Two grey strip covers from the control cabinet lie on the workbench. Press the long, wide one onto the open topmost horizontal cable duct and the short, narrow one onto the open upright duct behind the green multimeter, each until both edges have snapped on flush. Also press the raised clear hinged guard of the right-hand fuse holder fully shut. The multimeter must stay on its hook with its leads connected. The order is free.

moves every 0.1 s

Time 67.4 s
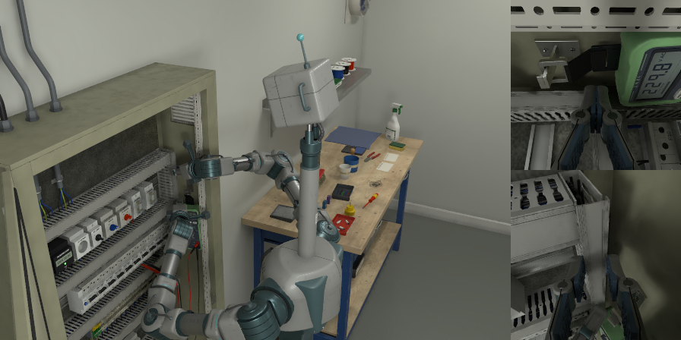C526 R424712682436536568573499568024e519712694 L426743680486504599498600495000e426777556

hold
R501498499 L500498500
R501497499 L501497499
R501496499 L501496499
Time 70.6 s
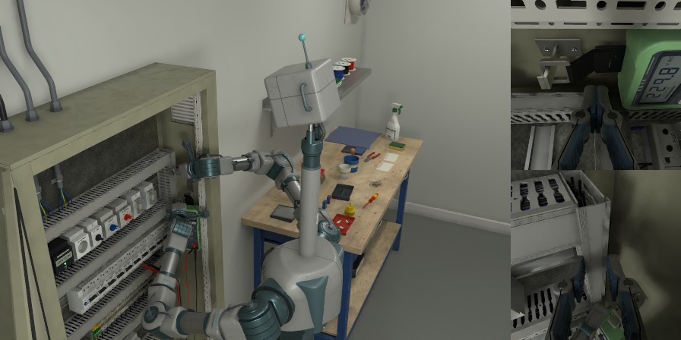C526 R424712682437537568573499568024e518712693 L425742681486504599498600495000e426776556

R495497500 L493500503
R495498500 L492500503
L491500503
R494498500 L490500504
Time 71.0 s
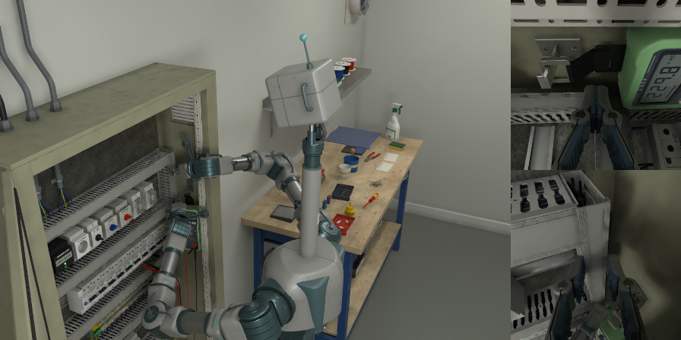C526 R424712682437537568573499568024e518712693 L425743681487505599498600495000e425776556

R494498501 L489500504
hold
hold
hold
R493498501 L488500505
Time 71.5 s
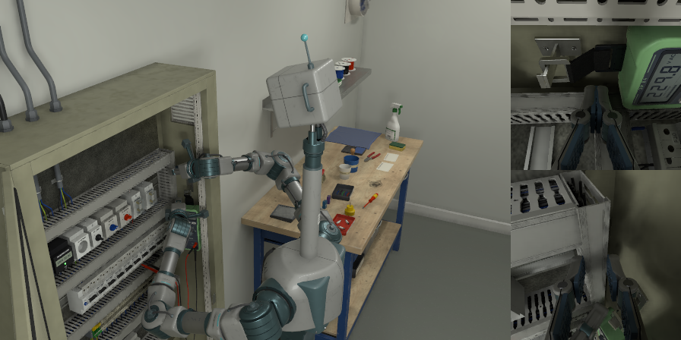C526 R423712682437537568573499568024e517712693 L425743681487505599498600495000e425775556

L487500505
R492497501 L486500506
R491497502 L485500506
L485500506
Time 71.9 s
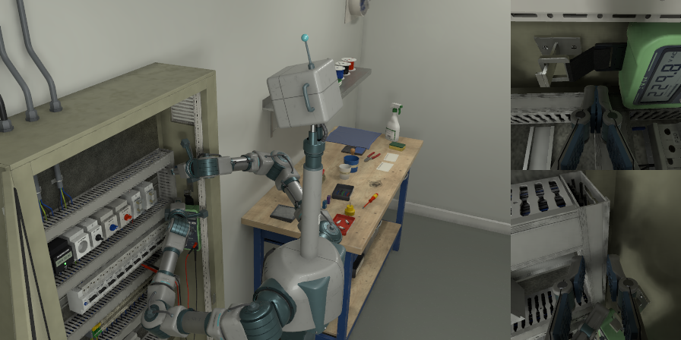C526 R423712683437537568573499568024e517713693 L425743682487505599498600495000e425775556

R492497501 L484500506
hold
hold
hold
R494499501501500501512
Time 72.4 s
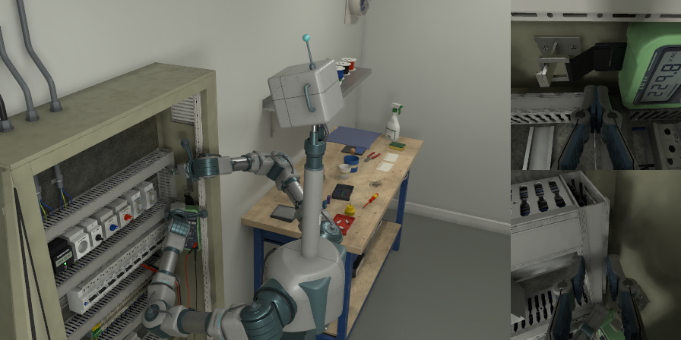C526 R423712683437537568573499568024e516713693 L425743682487505599498600495000e425774556

R496500501
R497503501
R499502500 L484499506
R502499495e502494498
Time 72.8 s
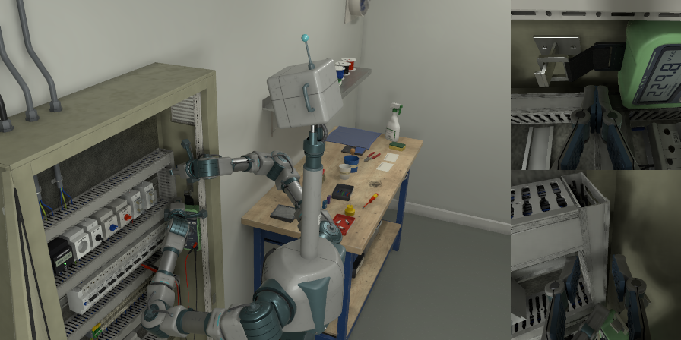C526 R423712682436535569573499568036e517713693 L424743682488505599498600495000e425774556

R507495489
R513491482
R516490479
R509493486500501499500
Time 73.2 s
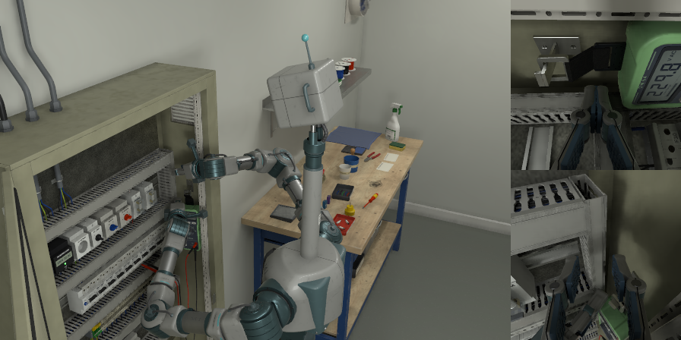C526 R429708675436535569573500568036e518709692 L424743682488505599498600495000e425774556

hold
hold
hold
hold
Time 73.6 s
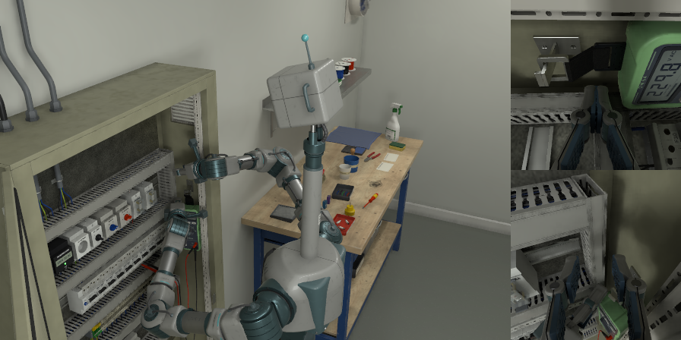C526 R430708673437535569574499568036e518708691 L424743682488505599498600495000e425774556

hold
R496501503
R494502504
R494502505
hold
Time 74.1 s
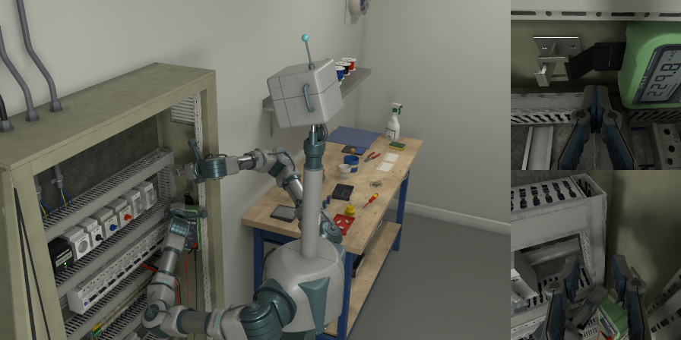C526 R430708674437536569574499568036e518709691 L424743682488505599498600495000e425774556

hold
hold
R499499499500500500521 L487499504
R502497495 L490499501
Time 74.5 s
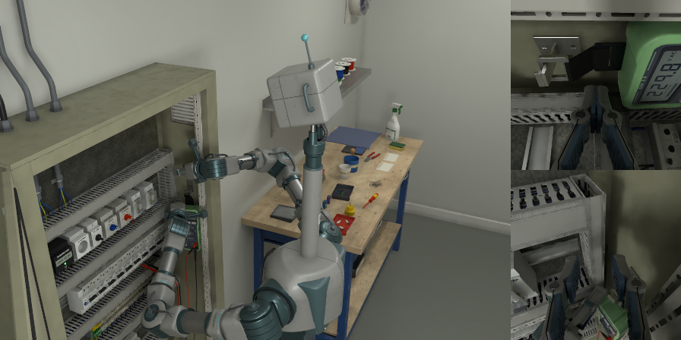C526 R430708674437535569574499568039e518709691 L424743682487505599498600495000e425774556

R508494488 L496499495
R514492481e504488495 L502500487501498500500
R524488472500500500500e510478491 L510500474501498500500
R532486464e514471487 L518497461502498500500
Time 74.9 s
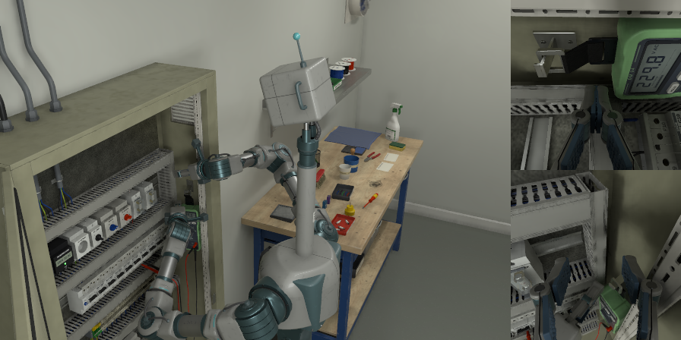C526 R435706667437536569573499568057e520703689 L426744676486504599498600496000e425779552

R533488462e514470484 L524494453503498499500
R529493464e514470482 L521496451503498499500
R524496467e515470479 L519498452502499499500
R523497468e516471477 L520498453502500499540
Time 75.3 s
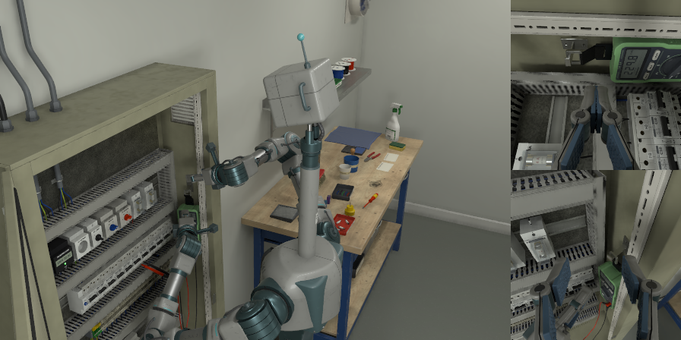C526 R448703652437535569573499568057e527689681 L435743655483500599499600500000e425788540

R525497467e517471475 L524497454501500499540
R526497468e513476476 L528496455501500500540
R524496471e506484481 L529496458500500500540
R520497476 L526497463500500500527
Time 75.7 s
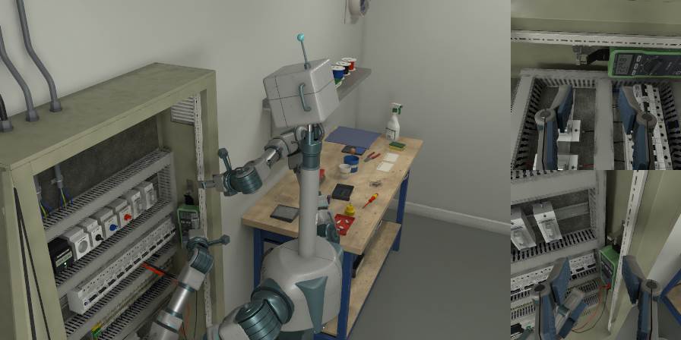C526 R458702639437535569573499568057e533679671 L446742637483499599500600501056e425792530

R513498484 L519498474
R507499490 L512499484
R504499496 L506499492
hold
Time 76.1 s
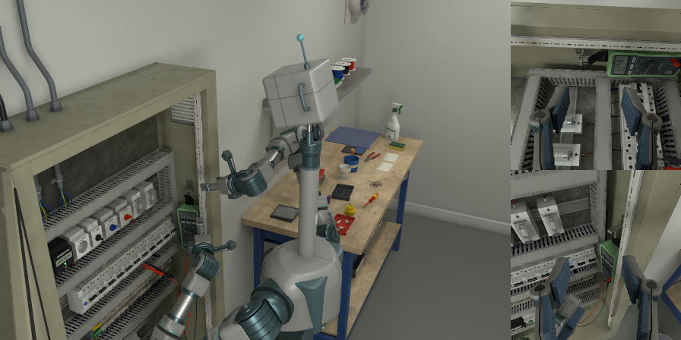C526 R461702635437536569573499568057e533677668 L450742630483499599500600501057e426793526

hold
hold
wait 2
R503498498 L502499500
R505497497
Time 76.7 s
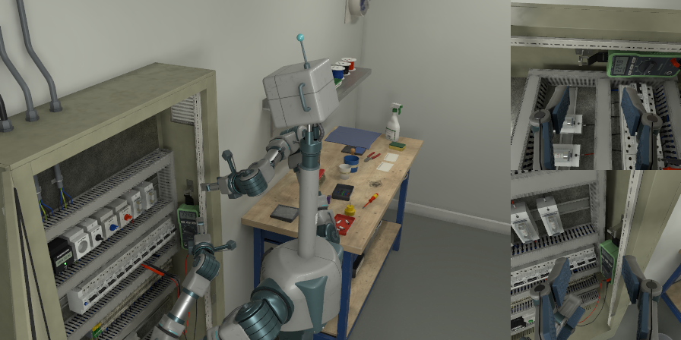C526 R461702635437536569573499568057e533677668 L450742631483499599500600501057e426793526

R505497497 L502499500
R504498498
hold
hold
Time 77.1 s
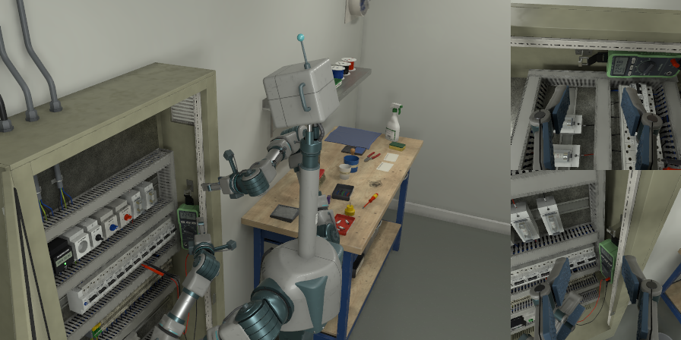C526 R462702635437536569573499568057e533677668 L450742631483499599500600501057e426793526

hold
hold
hold
hold
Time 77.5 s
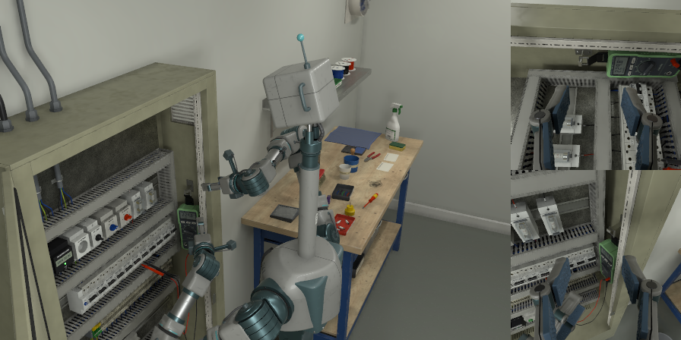C526 R462702635437536569573499568057e533677668 L450742631483499599500600501057e426793526

hold
hold
hold
hold
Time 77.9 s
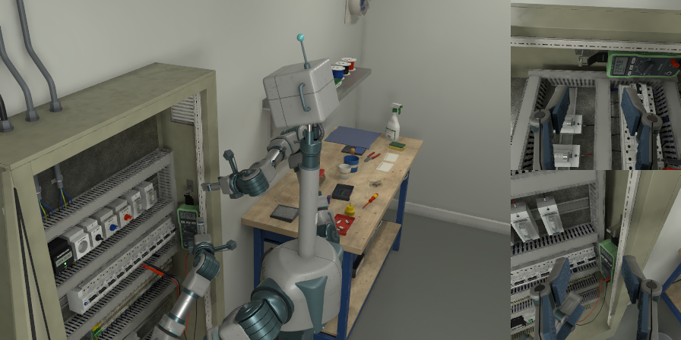C526 R462702635437536569573499568057e533677668 L450742631483499599500600501057e426793526

done
